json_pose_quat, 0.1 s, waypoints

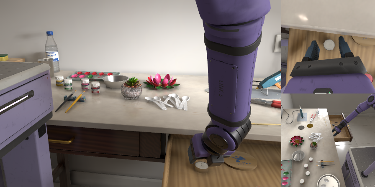R 757 308 50, -18 64 -75, 96 28 0, 58. Camera 688 -347 435, -15 94 -31, 99 16 0
{"arm": {"position": [0.757, 0.308, 0.050], "rotation": [0.283, -0.561, -0.748, -0.215], "gripper": 0.058}}

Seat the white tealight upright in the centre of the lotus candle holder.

{"arm": {"position": [0.754, 0.318, 0.033], "rotation": [0.282, -0.573, -0.737, -0.222]}}
